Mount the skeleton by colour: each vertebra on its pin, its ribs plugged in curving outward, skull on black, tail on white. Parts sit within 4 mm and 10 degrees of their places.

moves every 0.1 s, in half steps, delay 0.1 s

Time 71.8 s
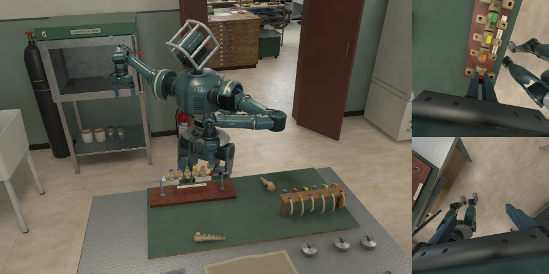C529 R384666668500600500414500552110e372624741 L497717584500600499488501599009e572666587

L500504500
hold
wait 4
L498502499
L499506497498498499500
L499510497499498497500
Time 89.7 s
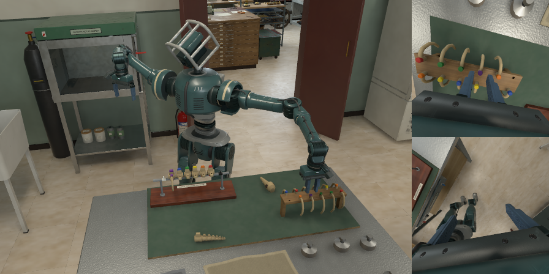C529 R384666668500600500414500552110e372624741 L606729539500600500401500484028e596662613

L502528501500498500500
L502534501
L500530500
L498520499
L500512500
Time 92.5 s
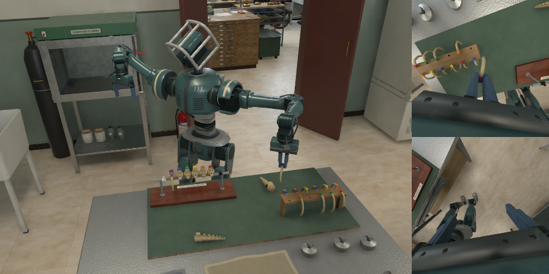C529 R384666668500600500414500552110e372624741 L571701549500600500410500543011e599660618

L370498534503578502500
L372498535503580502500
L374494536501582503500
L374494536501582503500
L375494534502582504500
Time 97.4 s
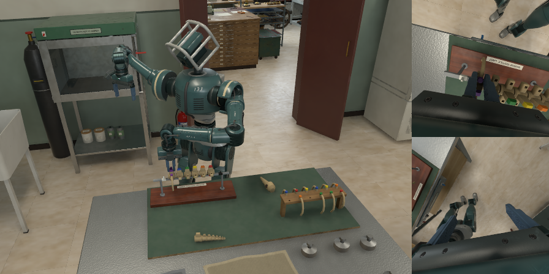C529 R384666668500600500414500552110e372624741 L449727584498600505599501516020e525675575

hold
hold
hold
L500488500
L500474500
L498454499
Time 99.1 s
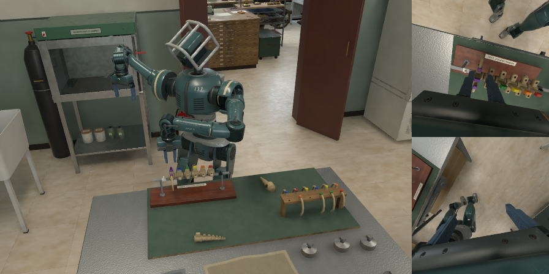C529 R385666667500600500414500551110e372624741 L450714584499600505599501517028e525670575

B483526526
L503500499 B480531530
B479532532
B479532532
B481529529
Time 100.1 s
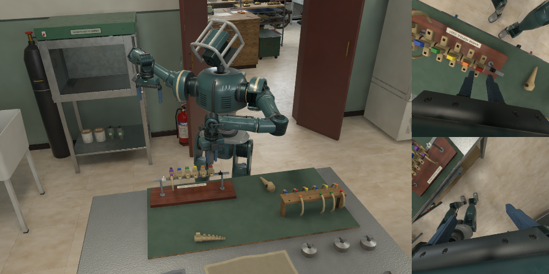C529 R420666654499600500407500536110e395624724 L498714583497600504594501533028e574670586

hold
hold
hold
hold
hold
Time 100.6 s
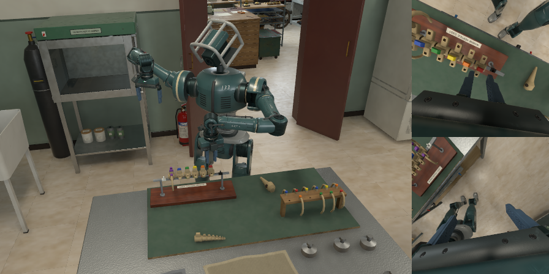C529 R420666653500600500407500536110e395624724 L498714582498600505595500533028e573670586

L512502495
L527504490
L551508479500502500500
L573512468498504499500
L595518458498506499500
L608520451498506499500
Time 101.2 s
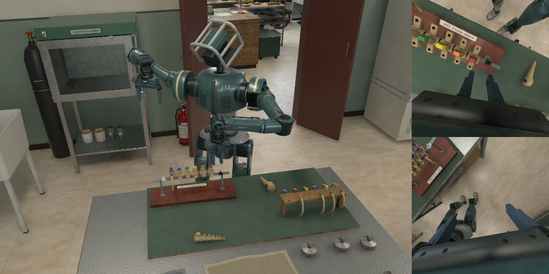C529 R420666653500600500407500536110e395624724 L507716578498600504595500531028e582671587

L616520449498506499500
L616520449498508499500e584496539
L616520449498508499500e577494542
L616518449498508499500e570492542
L614520450497508498500
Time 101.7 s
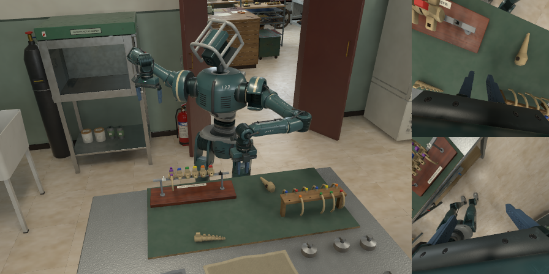C529 R420666653500600500407500536110e395624724 L537721565499600503597500525028e605671596

L614520450497506498500
L611518450498506499500
L607518453498506499500
L593516458498506499500
L574514466498504499500
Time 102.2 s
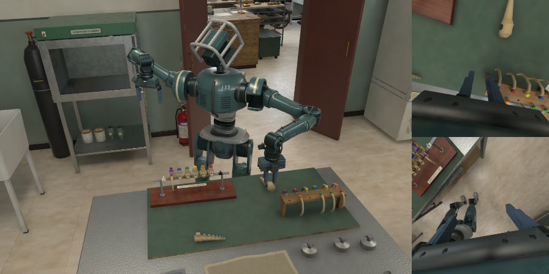C529 R420666654500600500407500536110e395624724 L566726552499600501598500519028e618671606

L555508476498502499500
L539506483498502499500
L526504487
L517502491
L509502496
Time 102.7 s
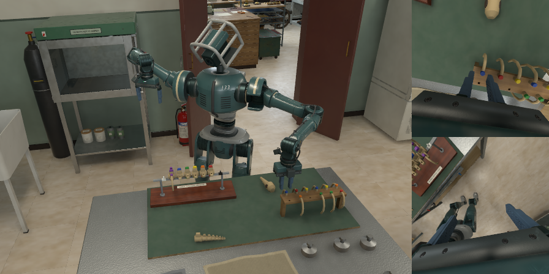C529 R420666654500600500407500536110e395624724 L580728546500600500599500517028e621671609

hold
L500500500
hold
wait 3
L499508502
L500516504
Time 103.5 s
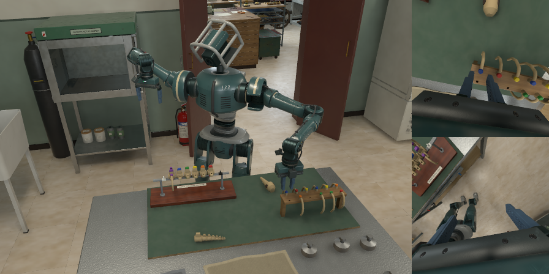C529 R420666653500600500407500536110e395624724 L581729545500600500599500517028e621671609

L500528504
L501534503
L499532502
L499522502
L500512500
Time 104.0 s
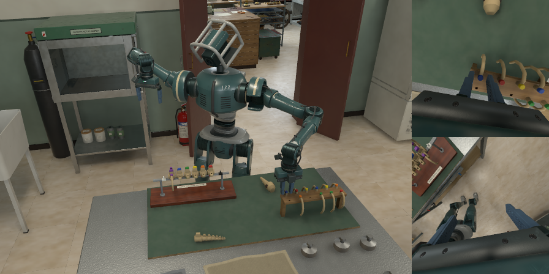C529 R420666653500600500407500536110e395624724 L581736546500600500599500517028e621672609

hold
hold
L500500500500500500472
hold
hold
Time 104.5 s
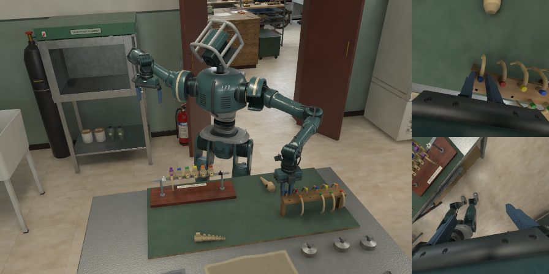C529 R420666653500600500407500536110e395624724 L581737546500600500599500517020e621673609

hold
hold
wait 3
L500486500
L500468500
L497438501e503478499
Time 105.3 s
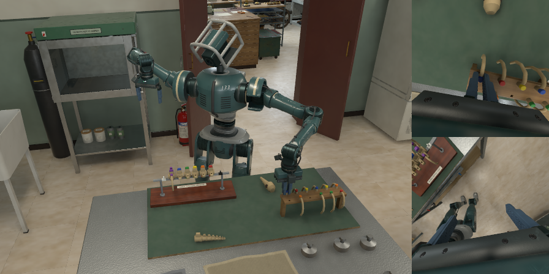C529 R420666653500600500407500536110e395624724 L581735546500600500599500517011e621673609

L487414502500494500500
L459402507500478500500
L427408516500458500500
L398438522498438499500
L379468526498420499500
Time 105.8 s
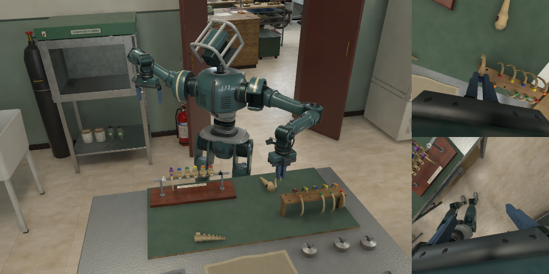C529 R420666654500600500407500536110e395624724 L570713548500600499593500537011e619668607

L372490526499410502500e443498454
L374496527498404503500e440500456
L377498527498402503500e432502457
L381496527500402504500e424504456
L384498526501402503500e423500461
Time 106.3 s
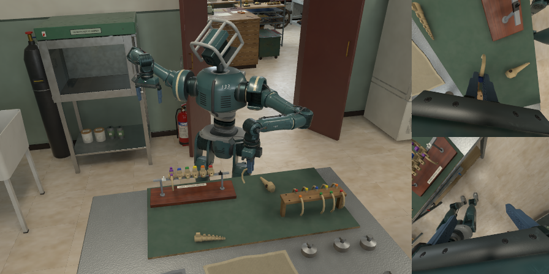C529 R420666654500600500407500536110e395624724 L538710555500600498536502593011e604667596

L385498524498400503500
L386494523498400503500
L388494524498402503500
L385496524500402504500
L382498525499402506500
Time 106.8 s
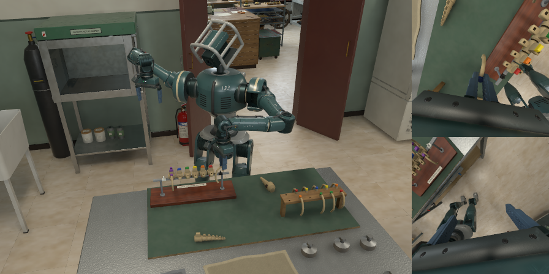C529 R420666653500600500407500536110e395625724 L508710562500600497452503587011e582668587

L379498526499402506500
L377498527497402505500e384494501
L375502526497408505500e386494511
L379510526499416506500e388498519
L400526522500434504500e408508524
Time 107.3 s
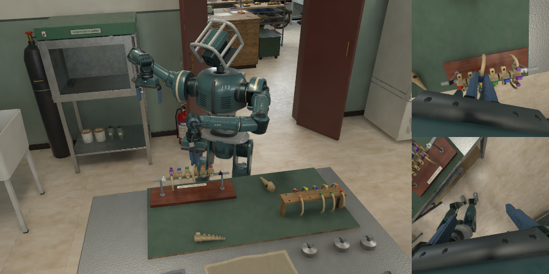C529 R420666654500600500407500536110e395624724 L476709569499600495402501521011e553667586

L425534515500452504500e430514522
L451536509498468503500e452514516
L469532506499480502500
L485524503
L492518502499496502500
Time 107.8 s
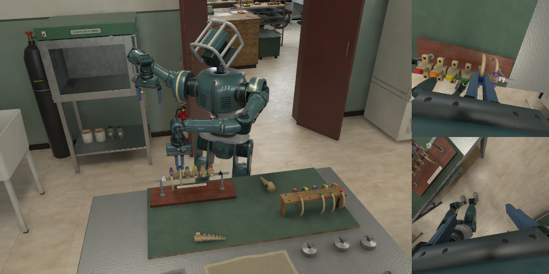C529 R420666654500600500407500536110e395624724 L461717573499600494401498487011e535670591

hold
L500506500
hold
hold
hold
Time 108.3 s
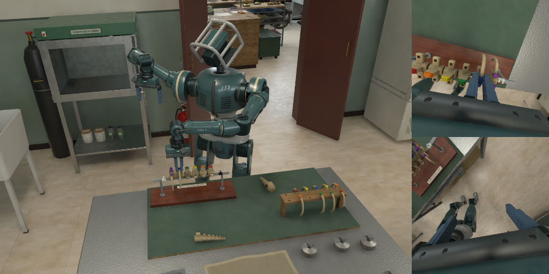C529 R420666653500600500407500536110e395624724 L460720573499600494401498486011e534671592

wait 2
L501502498
L501506498501500498500
L501510498
L500510500501500498500
L501510498499500497500
L501512498
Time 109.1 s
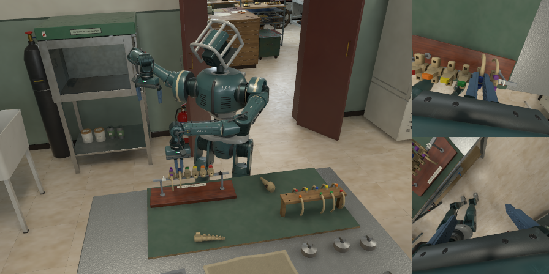C529 R420666653500600500407500536110e395624724 L460721572500600494401499486011e534672592

L500512500
L500512500
L500510500
L500510500
L500510500
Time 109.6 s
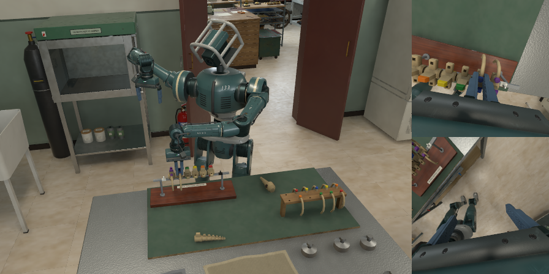C529 R420666653500600500407500536110e395624724 L460724572501600494401500486011e534673592

L500512500
L500512500
L499510502
L499508502
hold
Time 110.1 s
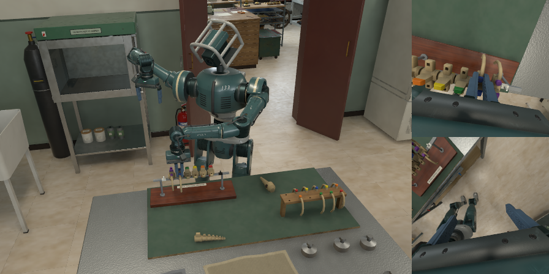C529 R420666653500600500407500536110e395624724 L460727572501600494401500486011e534675593

L500504500
hold
hold
L500500500
hold
hold
hold
L500500500500500500517
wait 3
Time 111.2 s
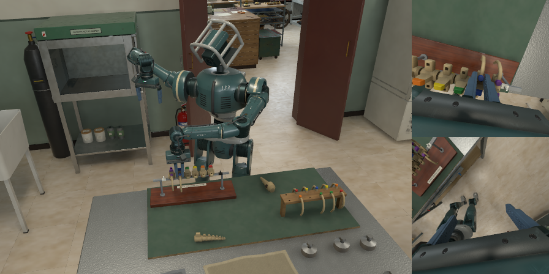C529 R420666653500600500407500536110e395624724 L460727572501600494401500486020e534675593

hold
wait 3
L500490500
L500476500
L505448499
L520428497
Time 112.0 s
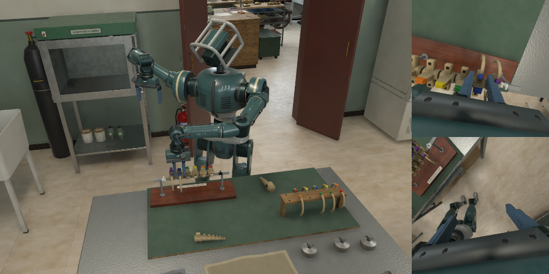C529 R420666653500600500407500536110e395624724 L460725572501600494401500486028e533674593

L555426492
L589442489503500499500
L615472485e611496471
L624500485e619502478
L626516484
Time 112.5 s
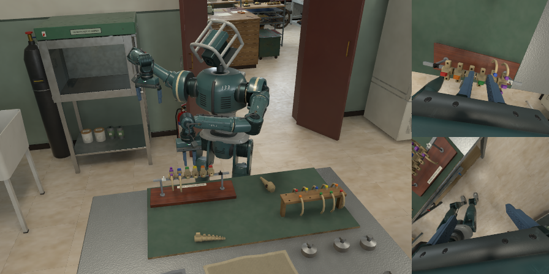C529 R420666653500600500407500536110e395624724 L477710570500600495401500486028e549669587

L626520484503498499500
L628520485
L626518484503500499500
L626518484503500499500
L626518484
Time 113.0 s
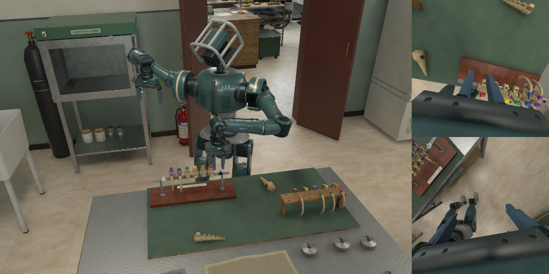C529 R420666653500600500407500536110e395624724 L509714566500600496401499486028e581673587

L625518486
L624518485503500499500e600492547
L624516483
L624516483
L624516483503498499500
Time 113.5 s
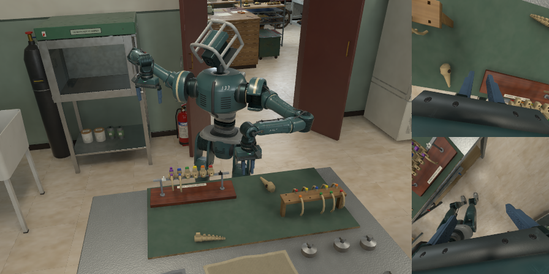C529 R420666654500600500407500536110e395625724 L542719561500600497401500485028e608672598

L624518483
L624518483
L624518485
L625516486501500498500
L624516483
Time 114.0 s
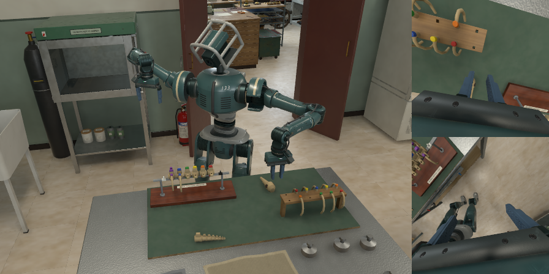C529 R420666653500600500407500536110e395625724 L575723557500600499401500484028e625670614

L622516484503500499500
L616516486
L599514487
L580510488
L558508491
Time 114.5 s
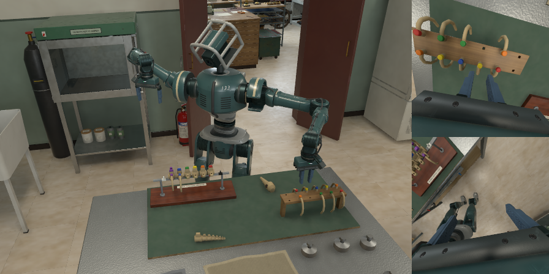C529 R420666653500600500407500536110e395625724 L605727553500600500401500484028e632668623

L542506494
L528504495
L517502498
L510500499
hold
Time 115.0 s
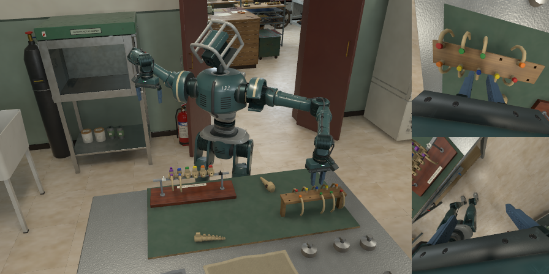C529 R420666653500600500407500536110e395625724 L616729551500600500401500485028e633668624

hold
hold
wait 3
L500510500500498500500
L499518502
L499528502
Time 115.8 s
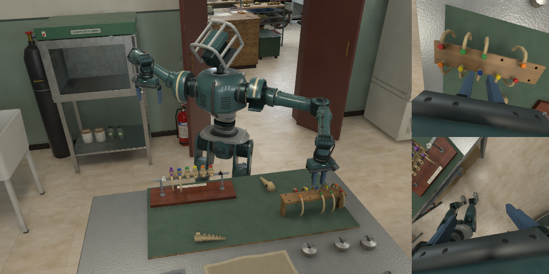C529 R420666654500600500407500536110e395625724 L616729551500600500401500484028e633668624

L499534502
L501532503500498500500
L502522501
L500510500
L500504500
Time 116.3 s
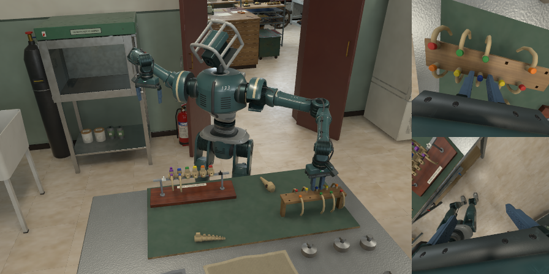C529 R420666653500600500407500536110e395625724 L616736552500600500402500483028e633669624

hold
L500500500500500500472
hold
hold
hold
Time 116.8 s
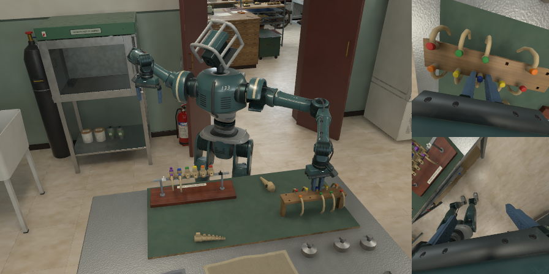C529 R420666653500600500407500536110e395625724 L616737552500600500402500483017e633669624

hold
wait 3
L500486500
L498468499
L496438500
L487412502
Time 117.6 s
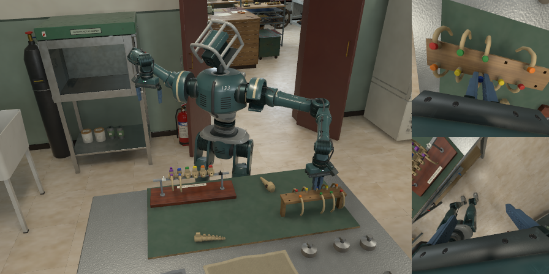C529 R420666653500600500407500536110e395625724 L616734551500600500401500483011e633668624

L468394507e501484498
L443392511e497486489
L415410516502502501500e490492478
L391434521e483498470
L378460525e480500463
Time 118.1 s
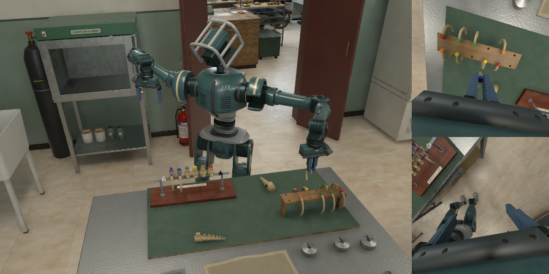C529 R420666654500600500407500536110e395624724 L605709554500600500401500483011e632665623

L372478526502500501500
L370490527503500502500
L367492528
L367492528
L367492528501502503500
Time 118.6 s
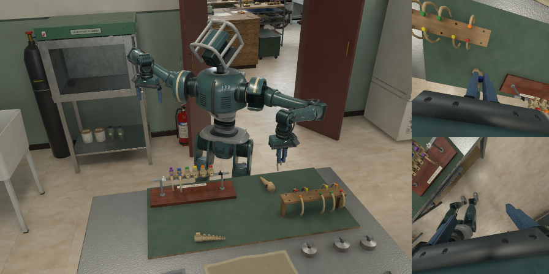C529 R420666653500600500407500536110e395624724 L572703561500600501401500484011e624667612

L368492526e428498436
L368492526
Re498502499 L367492528502500501500e414486442
L367494528503502502500e409480446
L368492526
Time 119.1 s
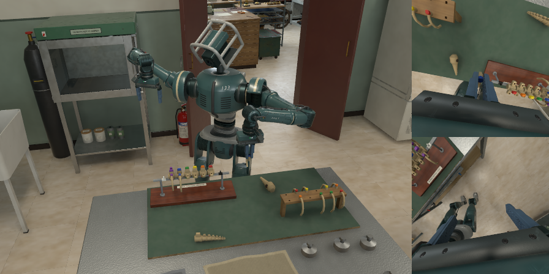C529 R420666653500600500407500536110e395625724 L537700568499600502401500485011e604666596

Re498502499 L370492527e396482460
L370492527501500503500e392474468
L368492526e387474477
L368492526501502503500e380486485
L368494526e378486495
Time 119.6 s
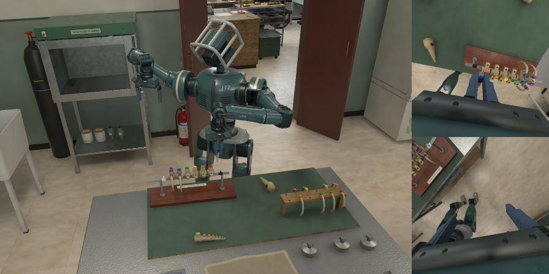C529 R420666653500600500407500536110e394625723 L503698576498600504401499485011e576660586

L368500526
L372512526501500503500
L382534525
L401562520
L430576513
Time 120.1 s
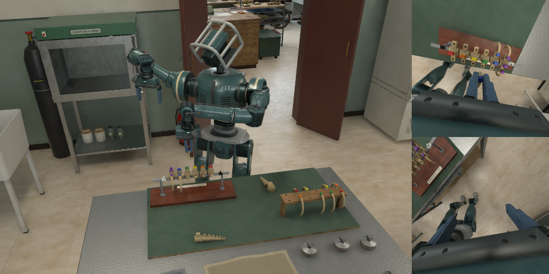C529 R420666654500600500407500536110e395625723 L469701583498600505401498486011e545659588

L462574506
L483562502
L491548500
L495532501e499510502
L497522501
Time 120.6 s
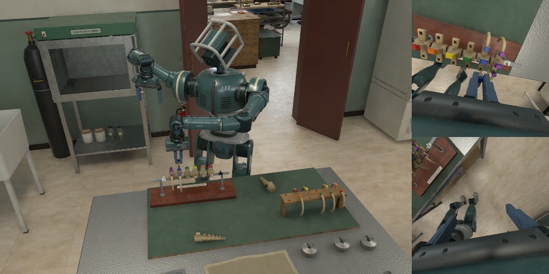C529 R420666653500600500407500536110e395625723 L459717585497600505401498486011e535668591

L500512500
hold
hold
L501500498
hold
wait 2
